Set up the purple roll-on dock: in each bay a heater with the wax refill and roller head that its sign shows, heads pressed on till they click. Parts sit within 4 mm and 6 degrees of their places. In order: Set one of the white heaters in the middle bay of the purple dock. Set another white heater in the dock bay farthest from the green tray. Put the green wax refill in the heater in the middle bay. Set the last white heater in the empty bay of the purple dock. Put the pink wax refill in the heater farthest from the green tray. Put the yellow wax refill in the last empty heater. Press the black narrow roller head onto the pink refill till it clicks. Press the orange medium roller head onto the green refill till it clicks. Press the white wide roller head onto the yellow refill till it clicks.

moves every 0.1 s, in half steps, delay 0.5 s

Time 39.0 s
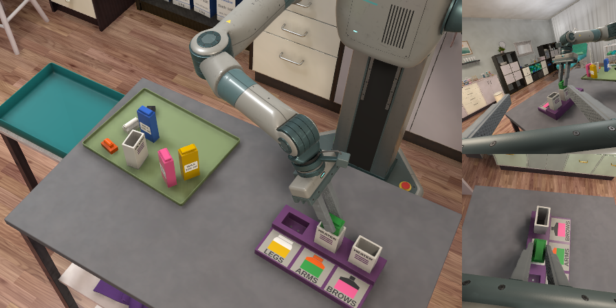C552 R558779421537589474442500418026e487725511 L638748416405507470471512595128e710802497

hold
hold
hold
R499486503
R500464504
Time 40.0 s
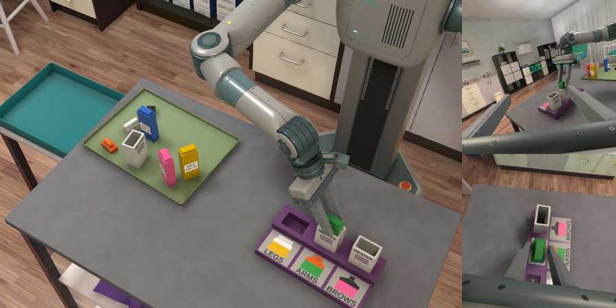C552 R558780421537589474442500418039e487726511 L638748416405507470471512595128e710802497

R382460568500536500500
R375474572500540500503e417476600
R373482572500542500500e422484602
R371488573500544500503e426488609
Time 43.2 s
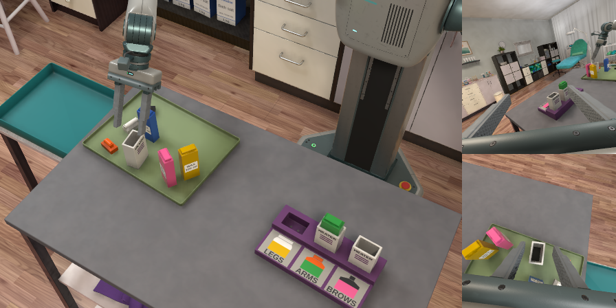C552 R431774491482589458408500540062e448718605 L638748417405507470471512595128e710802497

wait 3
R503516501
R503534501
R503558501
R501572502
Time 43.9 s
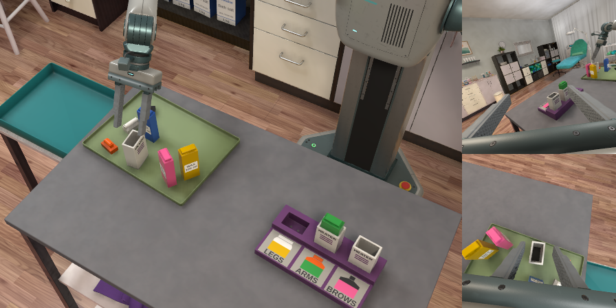C552 R431774491482589458408500540062e448718605 L638748417405507470471512595128e710802497

R501572502
R501562502
R503542501
R501524502
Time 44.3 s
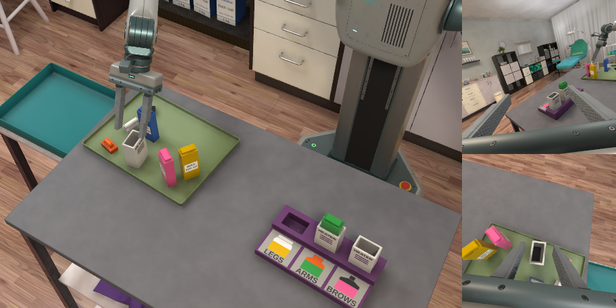C552 R431777491482589458408500540062e448719605 L638748417405507470471512595128e710802497

hold
hold
hold
R501498502501500502469
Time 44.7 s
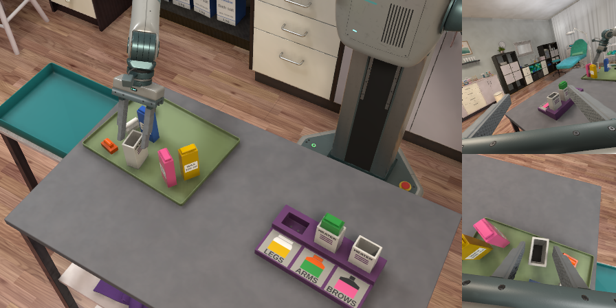C552 R431789491482589458408500540062e448723604 L638748417405507470471512595128e710802497

hold
hold
hold
hold
hold
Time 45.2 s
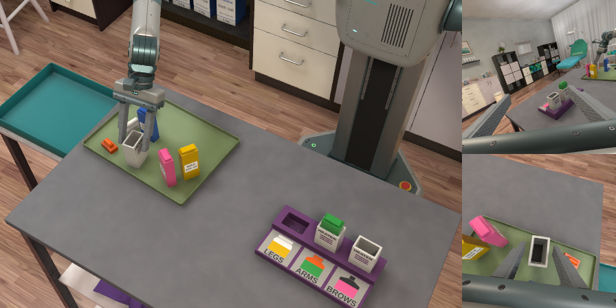C552 R431791491482589458408500540062e448724604 L638748417405507470471512595128e710802497

R503474501
R504448500
R509412496500494500500e497468495
R519386493500488500500e497462495
R534370484500476500500e497456488
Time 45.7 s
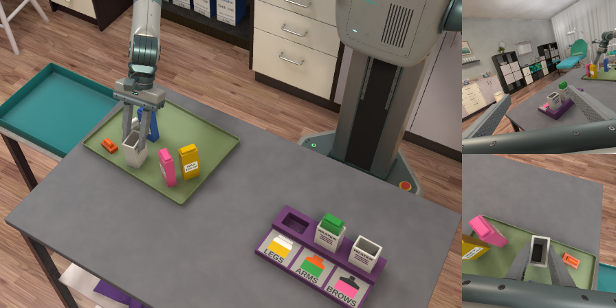C552 R431791491481589458408499540037e448724604 L638748417405507470471512595128e710802497

R550366474500468500500
R570372462500460500500
R587384454500456500500
R603398446499454498500
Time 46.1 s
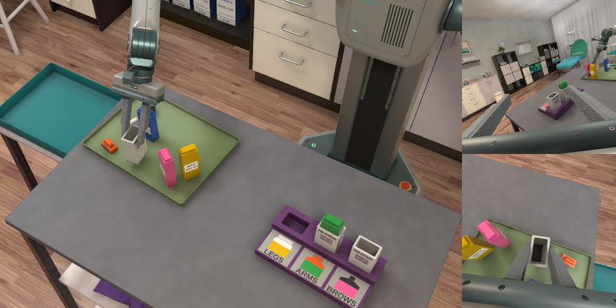C552 R432783491482589458408499539037e448722604 L637748417405507470471512595128e710802497

R614412441499454498500
R621426437500454500500e501470424
R626440435500454500500e504472416
R632450432500454500500e508472410
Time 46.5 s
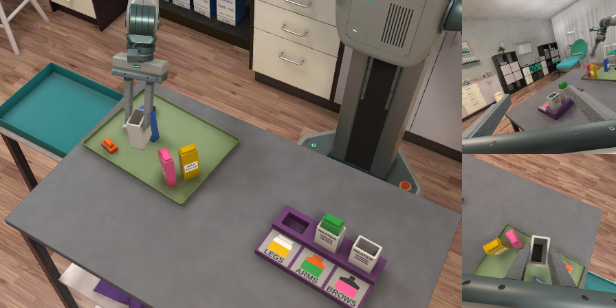C552 R441760486491589455402499519037e448714600 L638748417405507470471512595128e710802497

R635460430500454500500
R637468430498454501500
R637476430498454501500
R635482430499454498500
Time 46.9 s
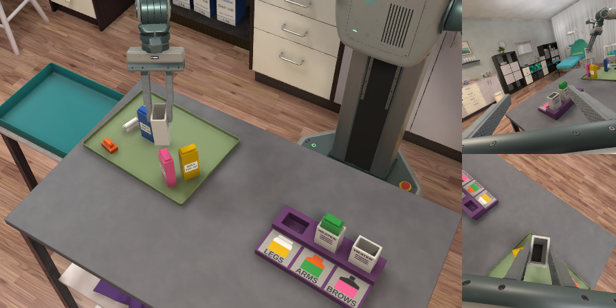C552 R457749477501589454400499497037e448710591 L638748417405507470471512595128e710802497

R638486431499454498500
R636490432499454498500
R638492431498454501500e542494384
R636496432498454501500e548496384
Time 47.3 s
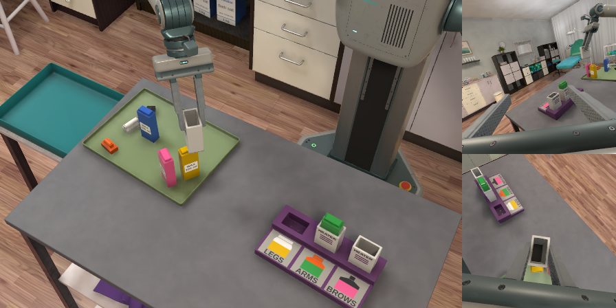C552 R478743466512589456404499472037e449706576 L638748417405507470471512595128e710802497

R636500432500454500500e556496382
R634508433500454500500e562504384
R632518434500456500500e566510388
R623532438497462499500
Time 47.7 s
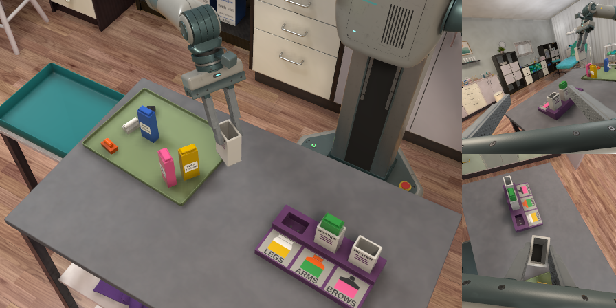C552 R500741454523589461414500449037e454705559 L638748417405507470471512595128e710802497

R607546446497472499500
R577554463497482499500
R548554479
R522538491
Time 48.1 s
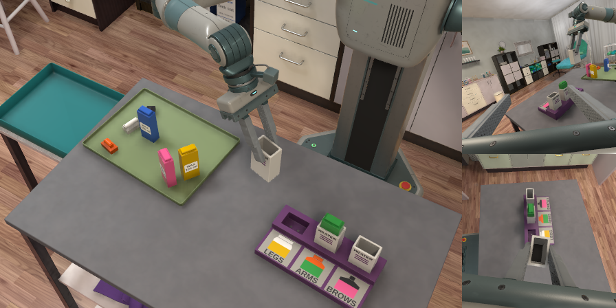C552 R524743442533589469432500426037e465705536 L638748416405507470471512595128e710802497

R508520498500498500500
hold
hold
hold
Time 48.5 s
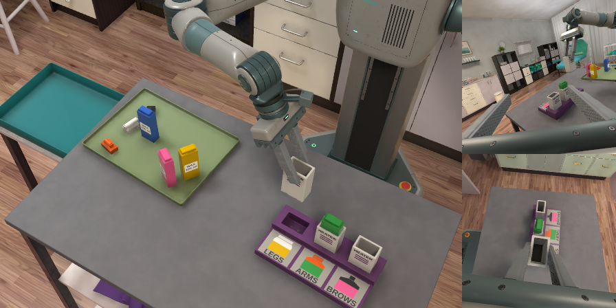C552 R538750435537589473442499419037e472708526 L638748416405507470471512595128e710802497

R500496504
R500500504
R500516504
R500538504
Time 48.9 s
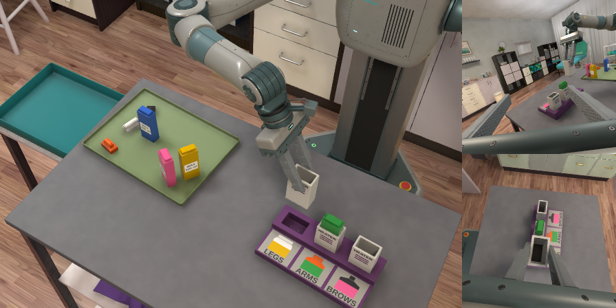C552 R540754434537589474443499418037e473711524 L638748417405507470471512595128e710802497

R498566505
R498588505
R498602505
R500602504
R500588504
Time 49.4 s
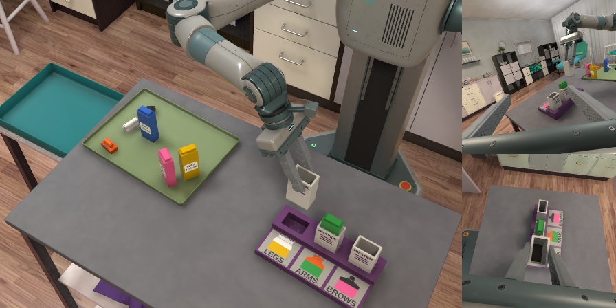C552 R540756434537589474443499418037e473712524 L638748417405507470471512595128e710802497

R500570504
R500550504
R499538503
R499536503
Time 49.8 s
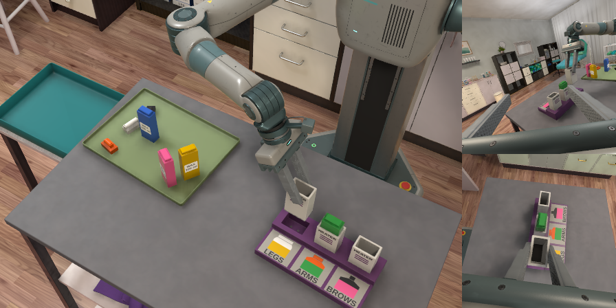C552 R540769434537589474443499418037e472719525 L638748416405507470471512595128e710802497

R499540503
R501538502
R499530503
hold
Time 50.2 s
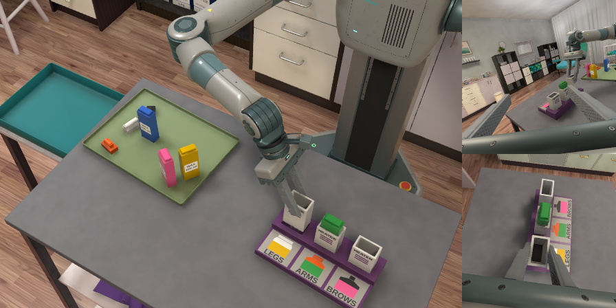C552 R540781434537589474443499418037e472727526 L638748417405507470471512595128e710802497

hold
hold
hold
hold
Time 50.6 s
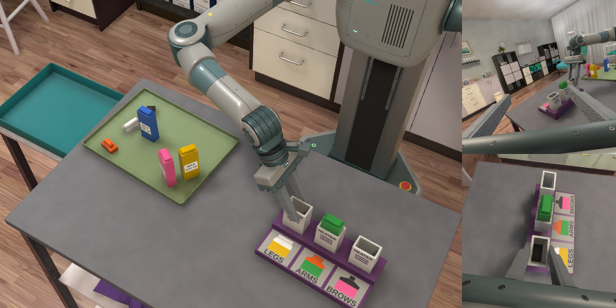C552 R540787434537589474443499418037e473730526 L638748416405507470471512595128e710802497

hold
R498500505
hold
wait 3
R499500503500500500513
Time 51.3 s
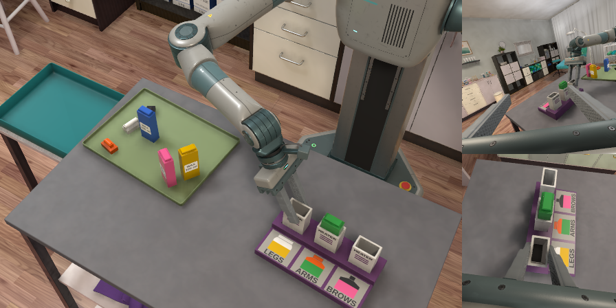C552 R540788434537589474443499418037e473731526 L638748417405507470471512595128e710802497

hold
hold
hold
R501494502
R501474502
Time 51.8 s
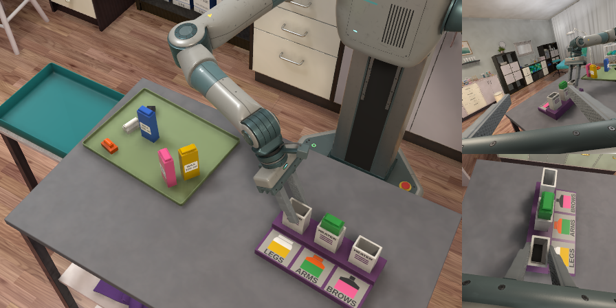C552 R540788434537589473443499418037e472732527 L638748417405507470471512595128e710802497

R499450503500502500500
R494414505500506500500
R485392510500514500500e485434510
R471392514500526500500
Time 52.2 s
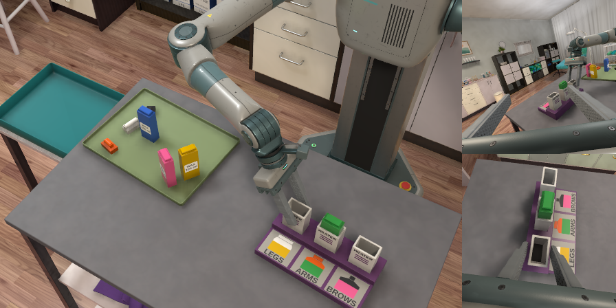C552 R540789434537589473443499418050e472732527 L638748417405507470471512595128e710802497

R457408521500538500503
R443430525500548500500
R438444528499552498500
R432456530497552499500
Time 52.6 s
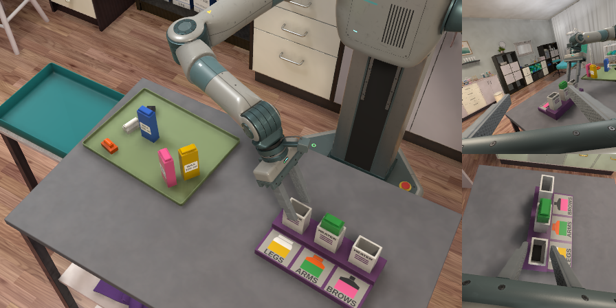C552 R539781434537589473442499419050e472728526 L638748416405507470471512595128e710802497

R429466532497552499504
R425472534498552501500
R423476535500552500500
R424482536500552500500
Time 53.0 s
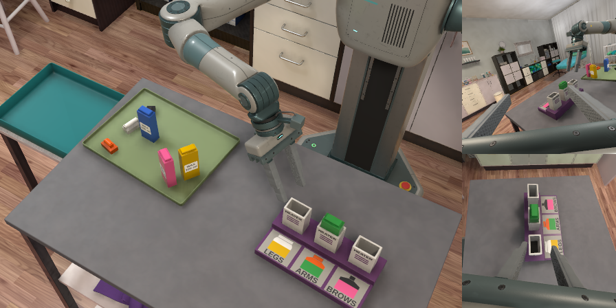C552 R533766437530589466426499433053e468718531 L638748417405507470471512595128e710802497

R423486537500552500505
R423488537500552500500
R421490538498552501500
R422492540498552501500e481486544
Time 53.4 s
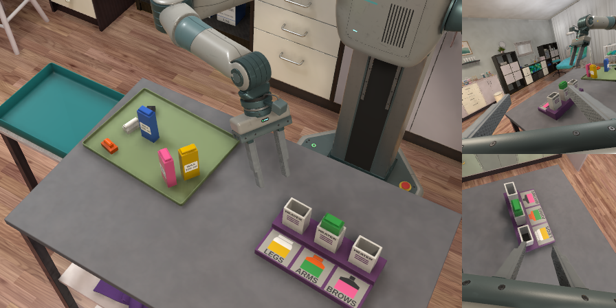C552 R521761442519588457410499457057e462714539 L638748417405507470471512595128e710802497

R422494540498552501505
R422496542500552500500
R420498541500552500500
R421500543500552500500
